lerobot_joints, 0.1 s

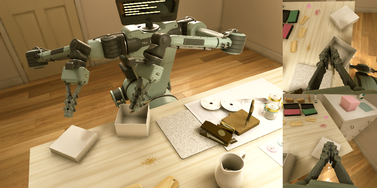R joints 95 102 -69 139 -118 89 66, 440 -469 136, 65 -42 -64, -55 -84 0, 0. L joints 96 3 -74 92 -96 73 21, 494 -244 121, 21 -54 -81, -94 -35 0, 8. Torso joints 175. Camera 1090 -404 609, -78 24 -58, 36 93 -9
{"right_j1.pos": 94.7, "right_j2.pos": 101.8, "right_j3.pos": -68.9, "right_j4.pos": 139.5, "right_j5.pos": -118.0, "right_j6.pos": 88.8, "right_j7.pos": 66.5, "right_grip.pos": 0, "left_j1.pos": 96.1, "left_j2.pos": 3.4, "left_j3.pos": -74.3, "left_j4.pos": 91.9, "left_j5.pos": -95.8, "left_j6.pos": 72.5, "left_j7.pos": 21.1, "left_grip.pos": 7, "t1.pos": 175.0}

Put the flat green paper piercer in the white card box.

{"right_j1.pos": 94.7, "right_j2.pos": 101.9, "right_j3.pos": -68.9, "right_j4.pos": 139.5, "right_j5.pos": -118.0, "right_j6.pos": 88.7, "right_j7.pos": 66.4, "right_grip.pos": 0, "left_j1.pos": 96.2, "left_j2.pos": -0.2, "left_j3.pos": -75.5, "left_j4.pos": 90.4, "left_j5.pos": -97.8, "left_j6.pos": 71.4, "left_j7.pos": 24.1, "left_grip.pos": 0, "t1.pos": 175.0}
